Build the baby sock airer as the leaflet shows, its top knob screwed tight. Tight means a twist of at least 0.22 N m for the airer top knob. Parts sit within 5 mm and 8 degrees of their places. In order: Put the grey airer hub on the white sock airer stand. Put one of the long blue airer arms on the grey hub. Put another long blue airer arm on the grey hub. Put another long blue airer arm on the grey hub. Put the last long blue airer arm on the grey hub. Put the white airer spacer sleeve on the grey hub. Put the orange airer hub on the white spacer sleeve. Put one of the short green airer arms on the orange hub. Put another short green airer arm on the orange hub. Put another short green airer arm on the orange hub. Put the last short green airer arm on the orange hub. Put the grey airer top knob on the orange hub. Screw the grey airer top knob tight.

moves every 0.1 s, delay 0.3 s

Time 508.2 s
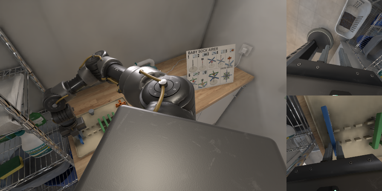C545 R413669340500600500586500552011e459573369 L408649210500600500432500573032e381556162 E426546

R500493499
R501486500
R505479503
R511478507
R524479517e521477520
R538481526e535475527
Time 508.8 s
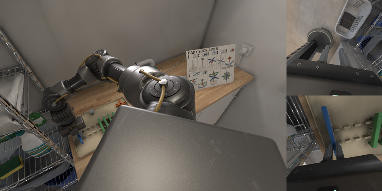C545 R413665340500600500586500552011e460570371 L409650210500600500432500573032e381556162 E426546

R550483533e550480531
R556483537500498500500e559483530
R559485538500490499500e563486526
R558486537500480499500
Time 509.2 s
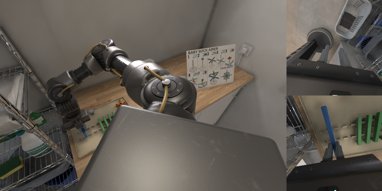C545 R425657347499600500586500552011e473562380 L409649210500600500432500573032e382555162 E426546

R559488535500470499500
R559489534500464500500
R560490534500459500500
R561491534500456500500
